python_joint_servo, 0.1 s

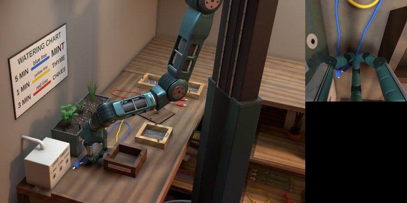R joints -4 9 76 -40 -74 -99, 453 -43 21, 2 0 -100, -36 93 -1, 1, tips 0 -12 153, 7 4 152, -6 3 153. Torso joints 807. Base. Camera 837 1218 1042, -38 -78 -50, -91 41 6
arm.servo_j([-0.067, 0.150, 1.331, -0.693, -1.292, -1.734])
arm.gripper.move(0.001)
arm.move_thumb(0.000, -0.012, 0.153)
arm.move_index(0.007, 0.004, 0.152)
arm.move_middle(-0.006, 0.003, 0.153)
torso.move(0.807)
base.move(0.000, 0.000, 0.000)

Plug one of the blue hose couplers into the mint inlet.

arm.servo_j([-0.078, 0.152, 1.394, -0.695, -1.431, -1.600])
arm.gripper.move(0.014)
arm.move_thumb(0.000, 0.007, 0.143)
arm.move_index(-0.011, -0.006, 0.139)
arm.move_middle(0.015, -0.009, 0.137)
